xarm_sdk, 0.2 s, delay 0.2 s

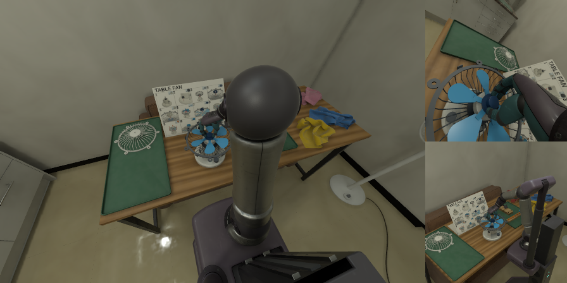R 454 10 182, 0 0 -100, 44 90 1, 27, tips 18 26 125, 23 67 125, 5 69 126, -10 42 56, -22 42 51. Base. Camera 13 131 707, 59 -18 -79, -30 -95 0
arm.set_servo_cartesian([453.8, 9.5, 182.3, 179.7, 0.1, 154.0])
arm.set_gripper_position(236)
arm.move_thumb(18.1, 26.2, 124.5)
arm.move_index(23.4, 66.8, 125.5)
arm.move_middle(4.9, 69.0, 125.6)
arm.move_ring(-10.0, 42.3, 56.2)
arm.move_little(-21.7, 41.6, 51.2)
base.move(0.0, 0.0, 0.0)

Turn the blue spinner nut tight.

arm.set_servo_cartesian([453.2, 9.7, 177.8, 179.8, -0.3, 165.6])
arm.set_gripper_position(107)
arm.move_thumb(17.7, 54.2, 114.9)
arm.move_index(21.7, 53.0, 121.4)
arm.move_middle(5.8, 56.2, 120.6)
arm.move_ring(-10.5, 41.9, 56.7)
arm.move_little(-21.0, 40.8, 51.9)
base.move(0.0, -0.1, 0.0)
